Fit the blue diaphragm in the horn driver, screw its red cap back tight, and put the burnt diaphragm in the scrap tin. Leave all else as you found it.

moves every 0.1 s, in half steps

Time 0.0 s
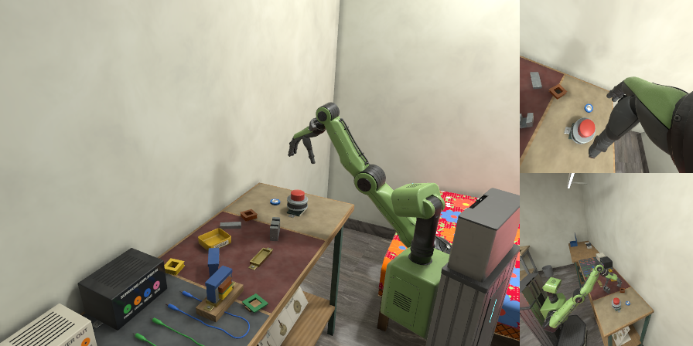C523 R539635608500600500432500574096t515488623i521606624m504606625r487607622e597642568

hold
R500498500
R500494500e500494500
R500486500e499488502
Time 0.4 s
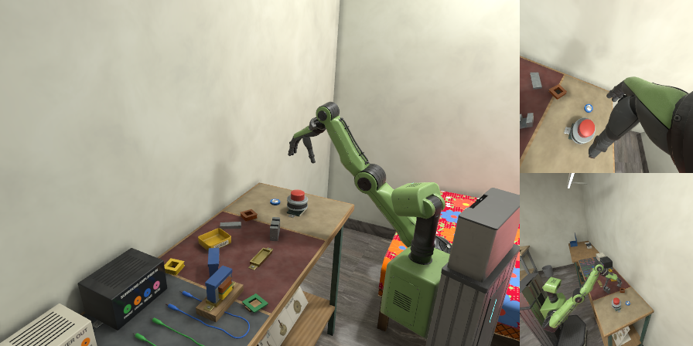C523 R539634608500600500432500574096t515488623i521606624m504606625r487607622e597641567

R500480500e499480502
R500474500e500474500
R500466500e500468500
R500460500e500460500
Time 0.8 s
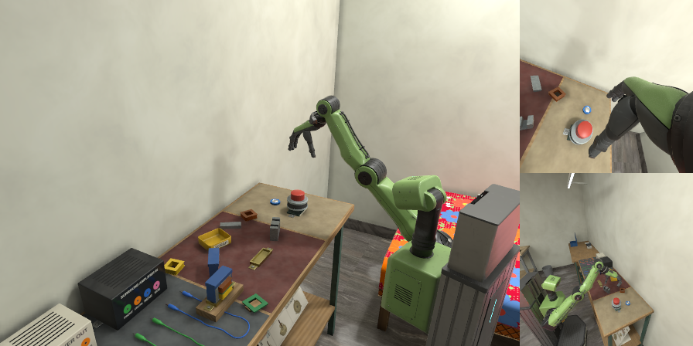C523 R539627608500600500432500574096t515488623i521606624m504606625r487607622e597636567

R500456500e503452495
R498452499e509444489
R498444499e511438486
R498448499e507446493
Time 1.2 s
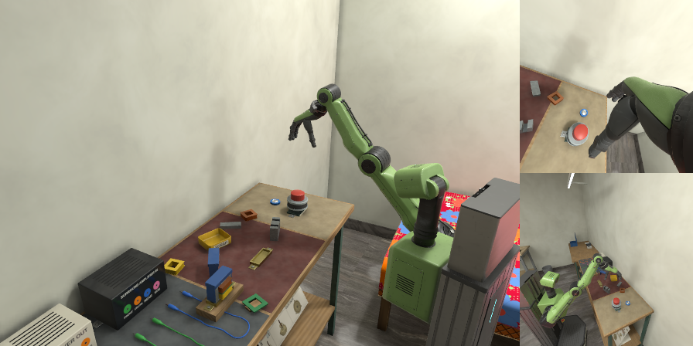C523 R539616608500600501433499574096t515488623i521606624m504606625r487607622e599624566

R499454502e501454498
R498456503e501456498
R499452502e504452498
R500452500e501454498
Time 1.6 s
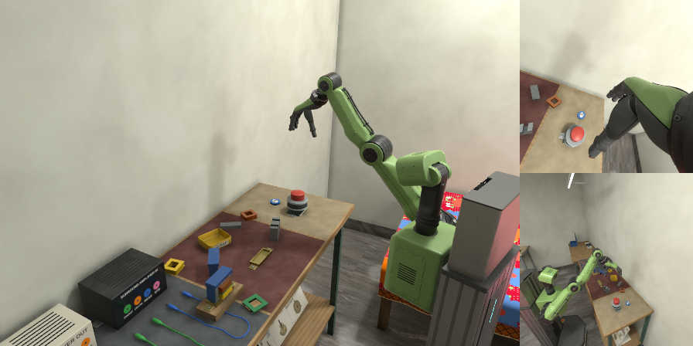C523 R540606608500600501433499574096t515488623i521606624m504606625r487607622e599613565

R498454499e500458500
R497456501e499458502
R497454501e500456500
R500454500e501456498
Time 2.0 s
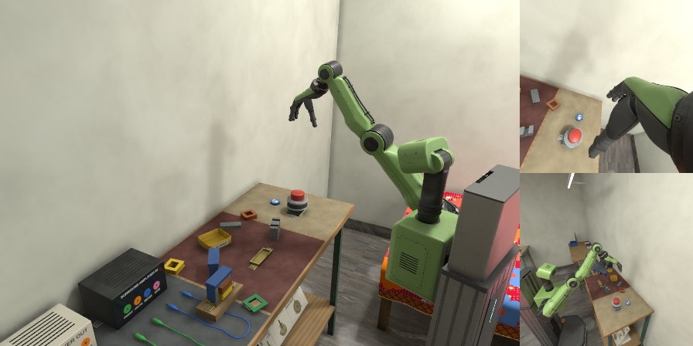C523 R539597608500600501433499574096t515488623i521606624m504606625r487607622e599603566

R500452500e501454498
R499452502e501454498
R499452502e502454497
R499452502e502454497
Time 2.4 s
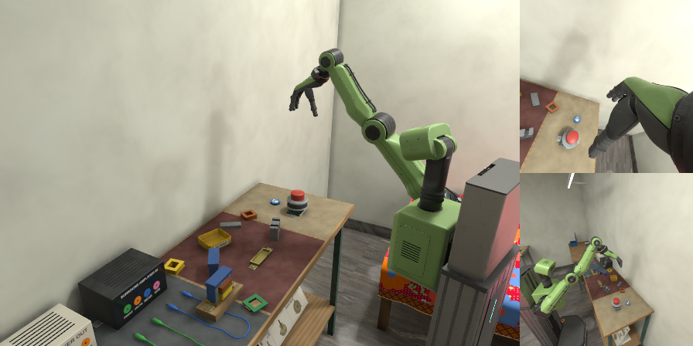C523 R539586608500600501433499574096t515488623i521606624m504606625r487607622e599593565

R498454499e500458500
R498454499e500458500
R497454501e501456498
R499452502e501454498
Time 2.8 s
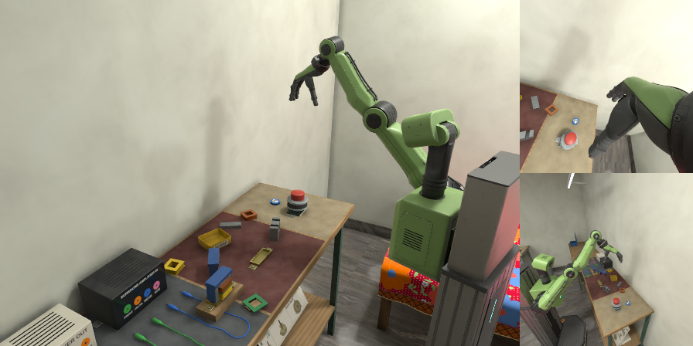C523 R539577608500600501433499574096t515488623i521606624m504606625r487607622e599583565

R500452500e501454498
R499454502e501456498
R497454501e500456500
R497454501e500458500
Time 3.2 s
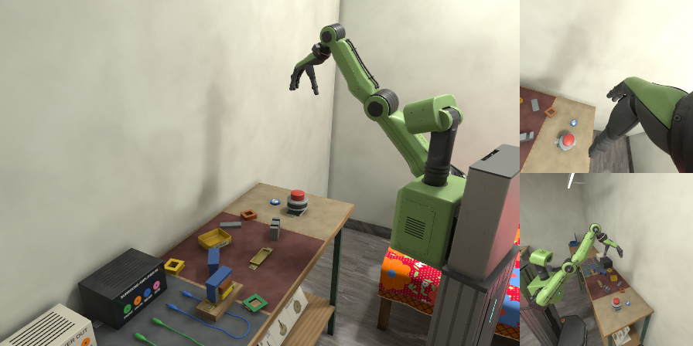C523 R539567608500600501433499574096t515488623i521606624m504606625r487607622e599573565

R500452500e501454498
R500454500e500456500
R499454502e500456500
R497454501e500456500
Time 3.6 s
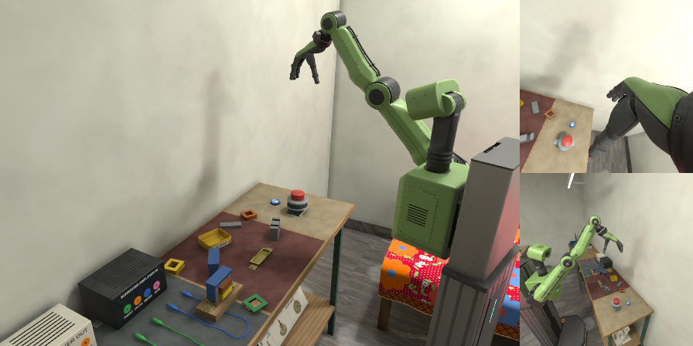C523 R539557608500600501433499574096t515488623i521606624m504606625r487607622e599563566

R498454499e500456500
R500454500e500456500
R499452502e501454498
R499452502e501454498
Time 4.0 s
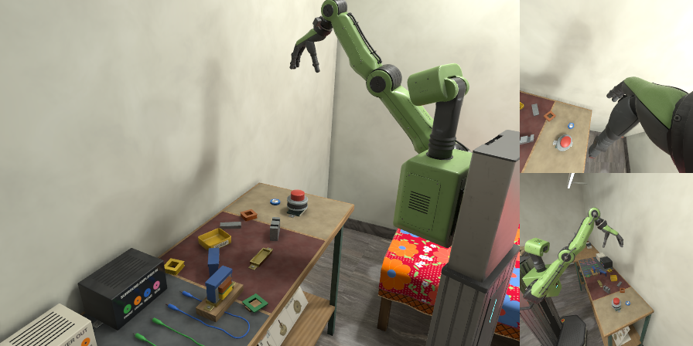C523 R539547608500600501433499574096t515488623i521606624m504606625r487607622e599553566

R500454500e500456500
R498458499e495462504
R497464501e488474511
R499470502e488480511
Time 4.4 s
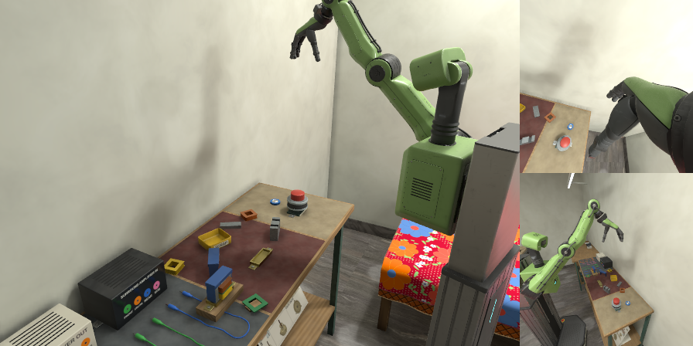C523 R539538608500600500432500574096t515488623i521606624m504606625r487607622e598545567

R500478500e496482507
R501484498e500486500
R501490498e500490500
hold
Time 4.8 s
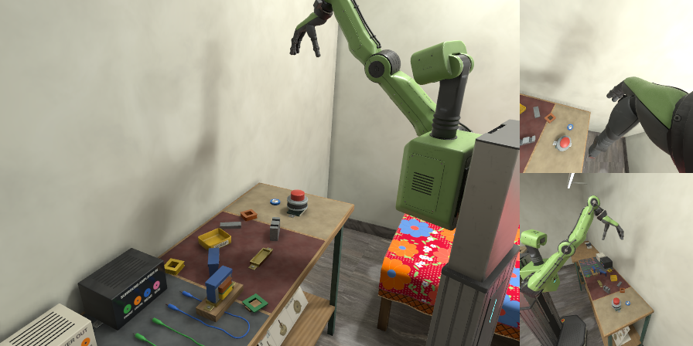C523 R539535608500600500432500574096t515488623i521606624m504606625r487607622e597542568

hold
hold
B500500503
B500500511
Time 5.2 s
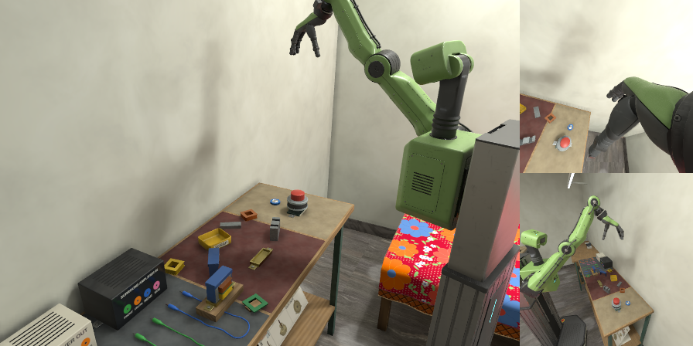C523 R539535608500600500432500573096t515488623i521606624m504606625r487607622e597542568

B500500522
R497500498 B500500533
B500500542
R498500496 B500500550
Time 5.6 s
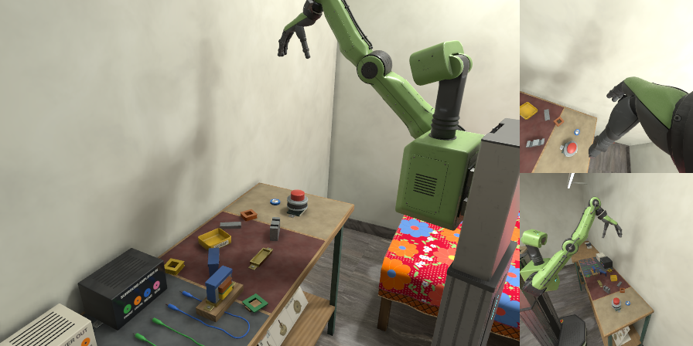C523 R526535597500600500424500565096t515488623i521606624m504606625r487607622e590542564

B500500557
B500500564
B500500570
R498498496 B500500574
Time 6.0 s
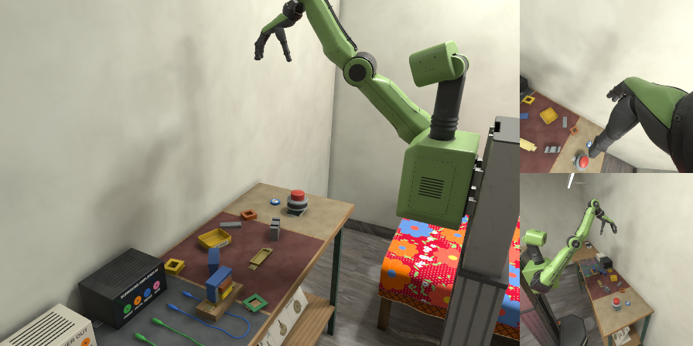C523 R507535574500600500413500549096t515488623i521606624m504606625r487607622e576542555

B500500577
B500500579
B500500580
B500500579
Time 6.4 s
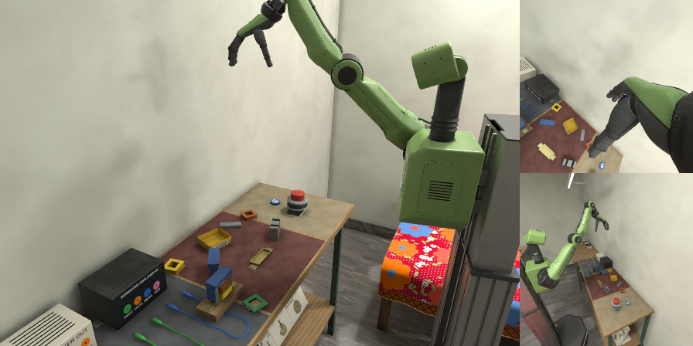C523 R490535541500600500404500527096t515488623i521606624m504606625r487607622e563542540

R500500500 B500500576
B500500573
B500500568
B500500562
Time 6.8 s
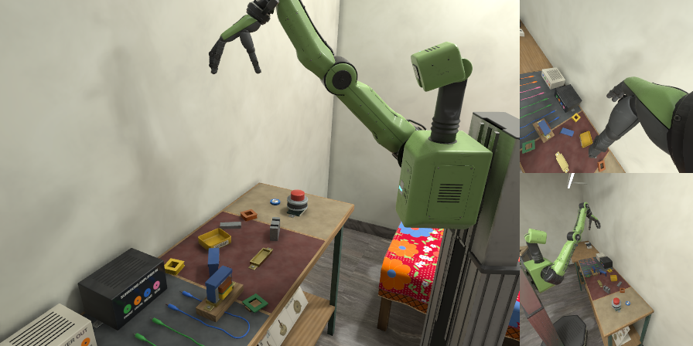C523 R482535510500600500400500505096t515488623i521606624m504606625r487607622e553542523

B500500555
R501500503 B500500547
B500500538
R501500503 B500500528
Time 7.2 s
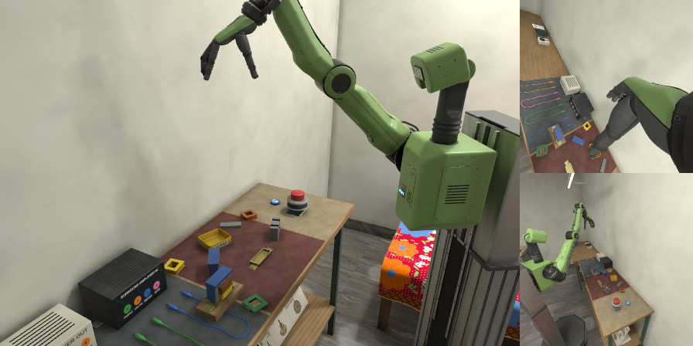C523 R481535490500600500400500492096t515488623i521606624m504606625r487607622e549542512

B500500518
R501498503 B500500508
R500498504
hold
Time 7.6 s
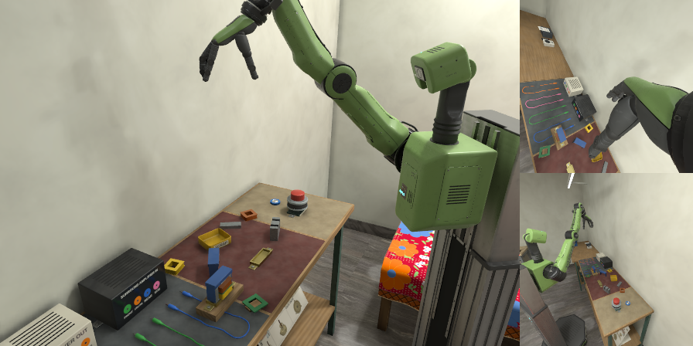C523 R481535487500600500401500489096t515488623i521606624m504606625r487607622e549541509

hold
hold
hold
hold
Ri501500500r500495501
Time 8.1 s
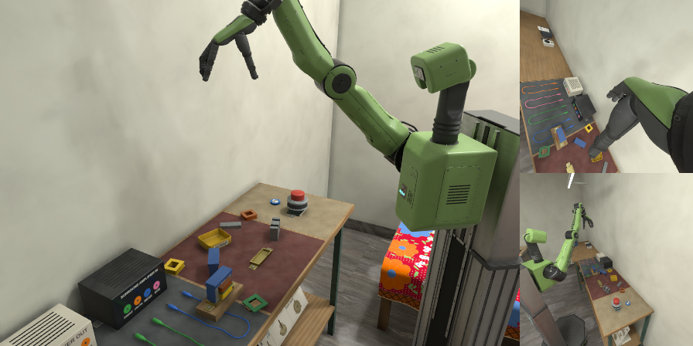C523 R481535487500600500401500490096t515488623i521606624m504606625r487607622e548542509

Rm501500500r500472499
Ri502500500m502500500r501440477
Rr502440452
Rr504465451
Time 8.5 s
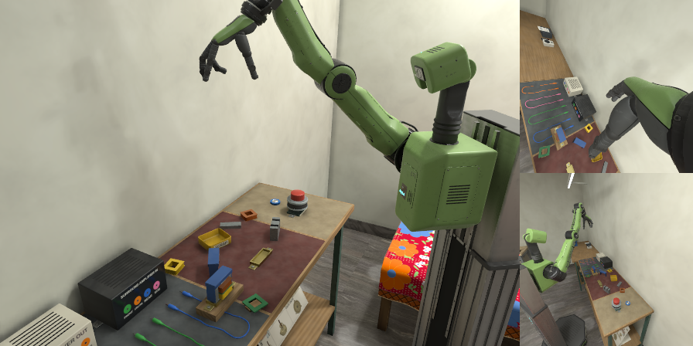C523 R481535487500600500401500490096t515488623i523605624m506606625r488549601e548542509

Rr502491466
hold
Rr500500494
R500498500
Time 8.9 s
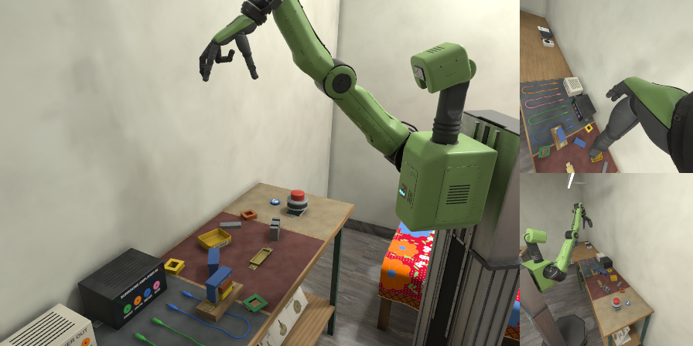C523 R481535487500600500401500490096t515488623i523606624m506606625r490540567e548541509

R500490500e500492500
R500480500e497482501
R500468500e500468500
R500458500e506454501
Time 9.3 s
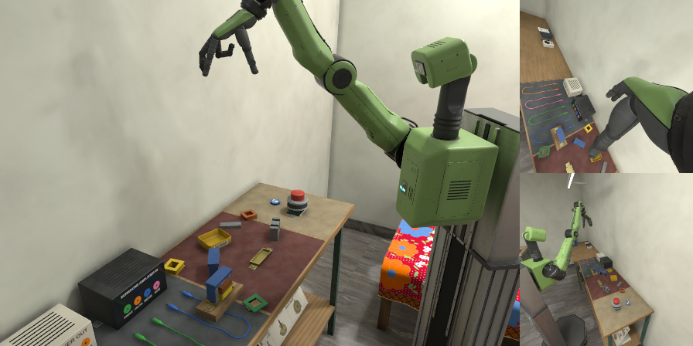C523 R481531487500600500401500490096t515488623i523606624m506606625r490540566e549537509

R500448500e513442501
R500444500e518438502
R498448499e512444500
R498450499e506450501
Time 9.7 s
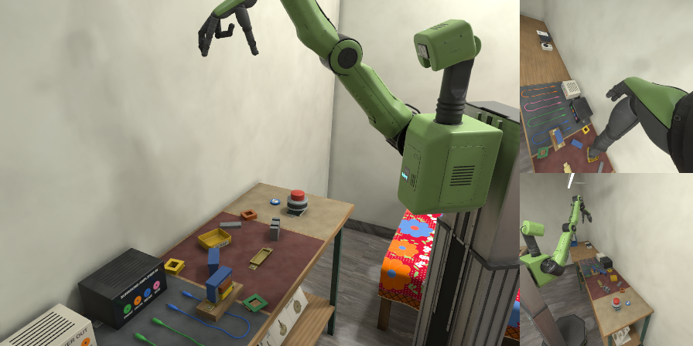C523 R481519487499600500401499490096t515488623i523606624m506606625r490540566e551525510

R497454498e502456501
R497456498e498458499
R498454499e502456501
R500454500e502456501
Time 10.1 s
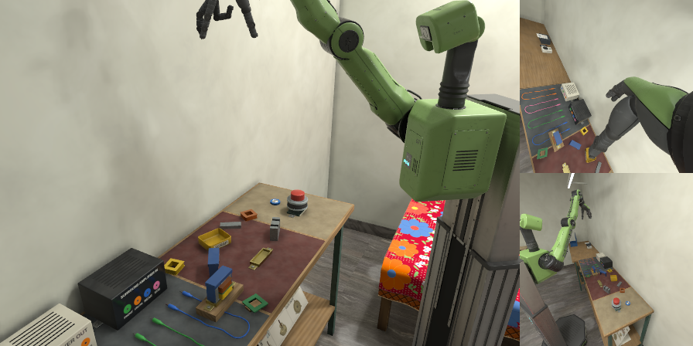C523 R481510487499600500401499490096t515488623i523606624m506606625r490540566e551515510

R500452500e502456501
R498452499e502456501
R498454499e500456500
R498454499e502456501
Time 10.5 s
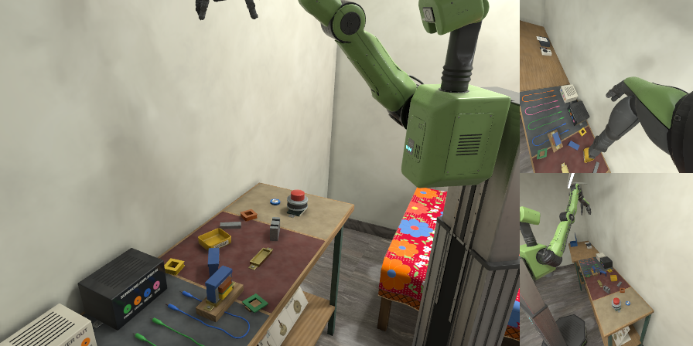C523 R481499487499600500401499490096t515488623i523606624m506606625r490540566e551505510

R498454499e500456500
R498458499e496460500
R498466499e482476498
R498476499e482488498
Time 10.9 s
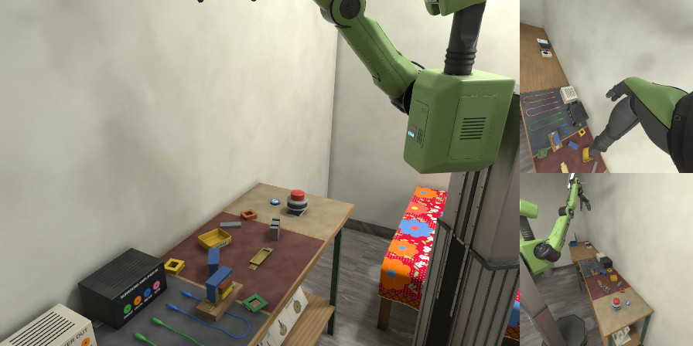C523 R481490487500600500401500490096t515488623i523606624m506606625r490540566e549497509

hold
hold
hold
hold
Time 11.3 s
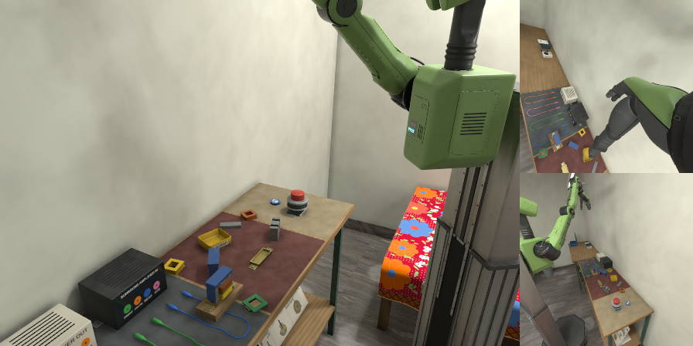C523 R481489487500600500401500489096t515488623i523606624m506606625r490540566e548496509

hold
R483522513496506495500t500502501i501496501m500498500
R464548527491512488500t500510501i501486501m500489500
R449574541489518484500t500511501i500485501m500488500
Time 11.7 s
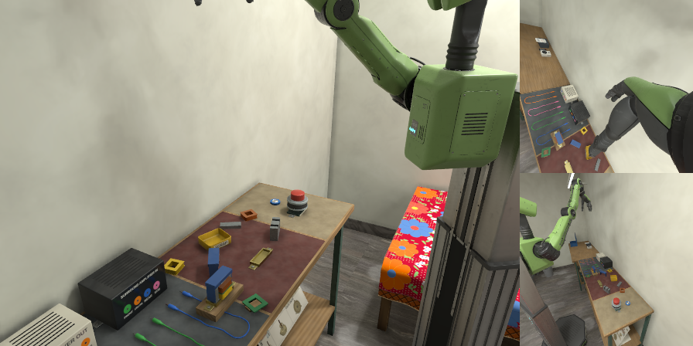C523 R478494489504600497400504494096t515491624i524600626m506603625r490540566e545499511

R442586549488522481500t500513501m500488500
R443594550489524479500t500505500m500495500
R452598550489524479500t500505500i500499500m500495500
R458600549490524482500t500505500i500497500m500498500
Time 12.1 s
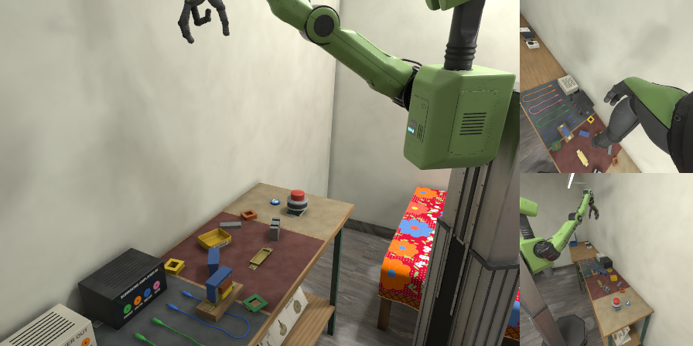C523 R466515500518597486402519510074t515502624i523590626m506592625r490540566e536510517

R460600553490526482500t500502500i500499500m501497500
R464602555491526480500t500505500i500498500m500498500
R468604555494526480500t500499500i500501500m500499500
R475606555495526481500
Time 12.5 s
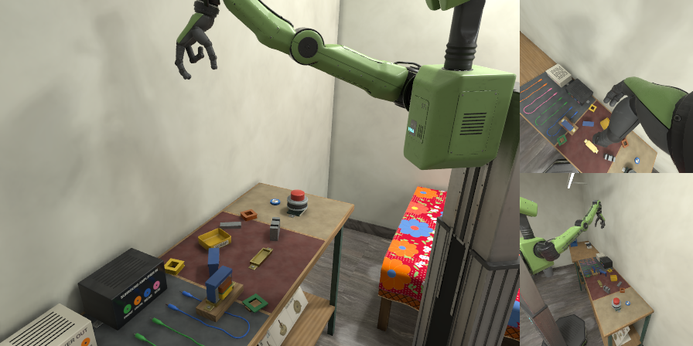C523 R459537511528593475410535527067t515506624i523588626m506589625r490540566e529523524

R482604555495526481500
R487606555497526482500t500499500
R491606556499526483500
R497608557499526483500
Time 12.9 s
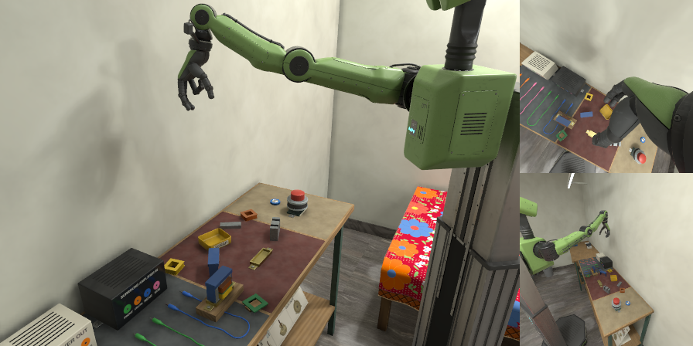C523 R456561523535587466423547543070t515504625i523589626m506589625r490540566e525536531

R504606559500526481500
R510606560502526482500
R514604561502526482500
R517602560503526483500
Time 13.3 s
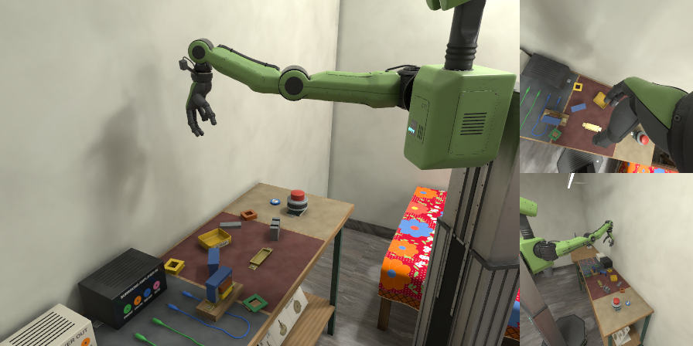C523 R457584536540582459441557557070t515504625i523589626m506589625r490540566e524550538

R521602560503526483500
R529600560506526483500
R535598562506526483500
R539596562508526484500
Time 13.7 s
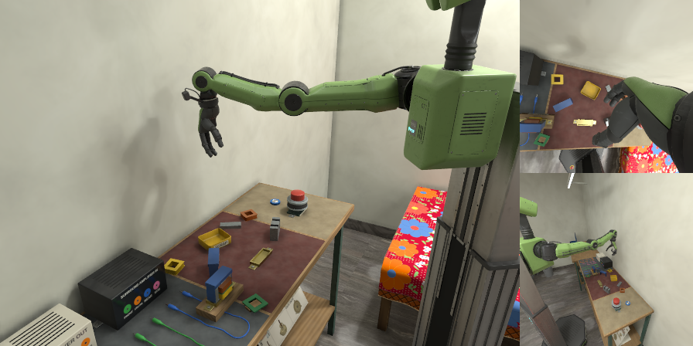C523 R463606549541578454461561569070t515504625i523589626m506589625r490540566e526563545

R543592564508526484500
R547590564509526485500
R551586562509524485500
R557586564511524483500
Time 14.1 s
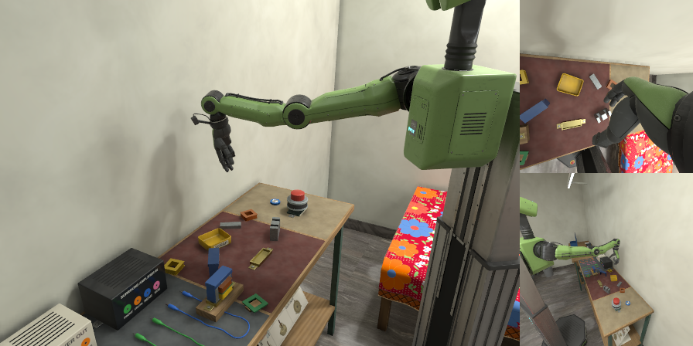C523 R473626563542576451483560579070t515504625i523589626m506589625r490540566e530576552

R560582566512524484500
R563576565514524485500
R568572565514524485500
R572568566515522483500
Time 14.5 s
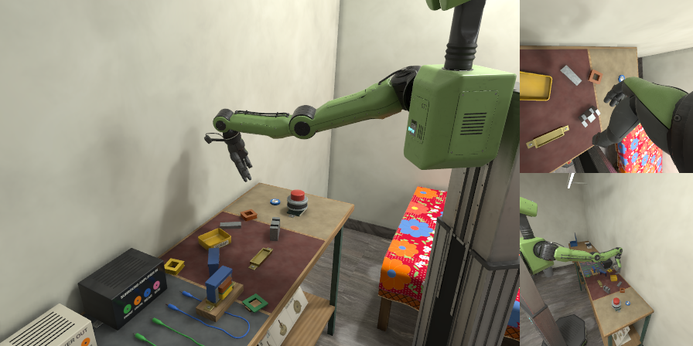C523 R487643578542576450506552585070t515504625i523589626m506589625r490540566e536586559

R575566565517522484500
R577560566517522484500
R581556567517520484500
R586550567519520484500
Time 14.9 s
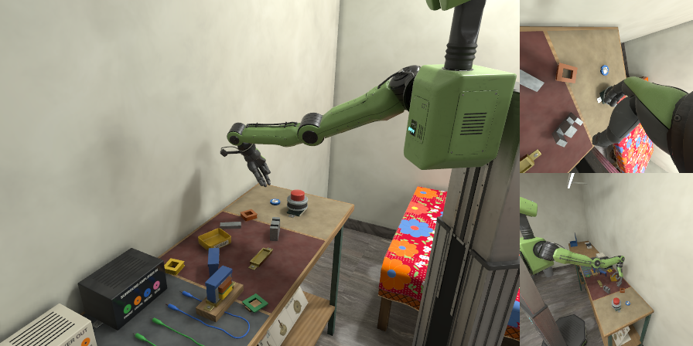C523 R504657593543577453526540588070t515504625i523589626m506589625r490540566e544595567

R587546568521520485500
R587538568521518485500
R589534565521518485500
R582526558520516487500
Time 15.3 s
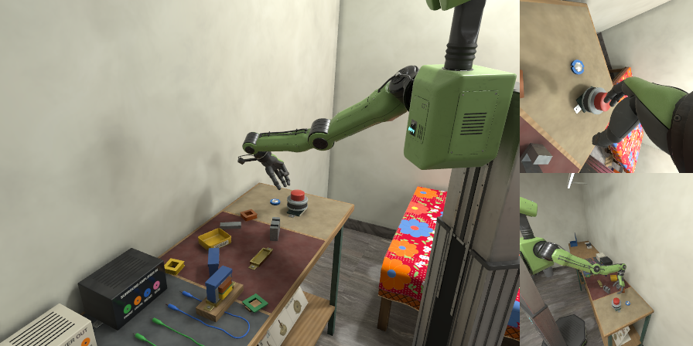C523 R523666608546579459542522588070t515504625i523589626m506589625r490540566e554601574

R572518551519514488500
R559512541515510491500
R543508529511506493500
R524504515507504497500
